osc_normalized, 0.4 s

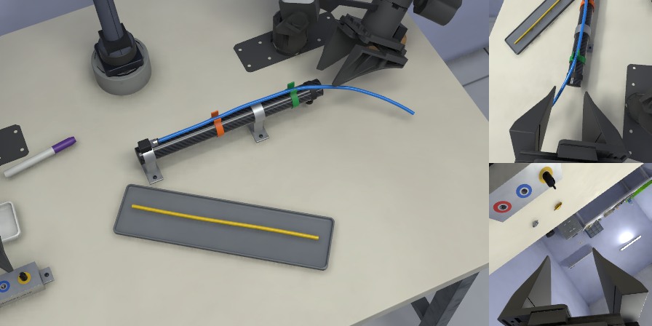R 352 -305 123, 89 25 -39, -7 90 42, 75. L 204 301 79, 26 -60 -76, -95 -2 -31, 50. Camera 872 -133 1101, -48 20 -86, 41 91 -2

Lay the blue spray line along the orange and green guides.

[0.000, 0.000, 0.000, 0.000, 0.000, 0.000, -1.00, 0.111, 0.114, 0.262, 0.074, -0.044, -0.008, -1.00]
